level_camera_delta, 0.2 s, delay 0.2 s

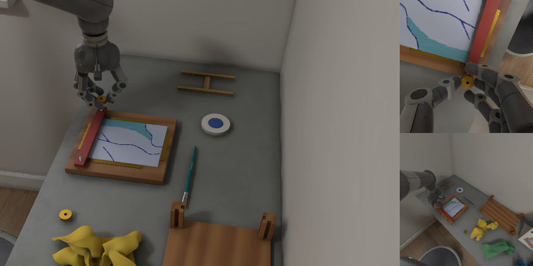R -214 820 978, 0 100 0, -99 0 -12, 23, tips 0 -22 175, 30 6 176, 0 24 178, -30 7 176. Base. Camera 905, 4 69 72, 100 -6 0

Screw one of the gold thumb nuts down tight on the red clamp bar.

R497505498499500501485t500505498i500500500m500491497r500501500 B500500500
